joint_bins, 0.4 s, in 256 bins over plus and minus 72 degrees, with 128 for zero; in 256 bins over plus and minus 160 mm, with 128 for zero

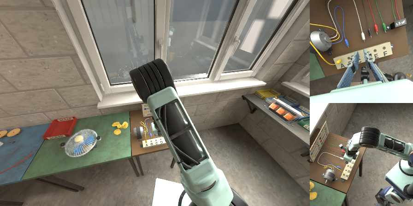R joints -49 46 -21 122 73 11 -59, 418 205 842, 18 3 -98, 37 -93 4, 20. Torso joints 440. Base. Camera 1 152 1581, 72 14 -68, 19 -98 0

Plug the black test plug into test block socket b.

124 153 102 90 91 183 163 37 128 128 128 128
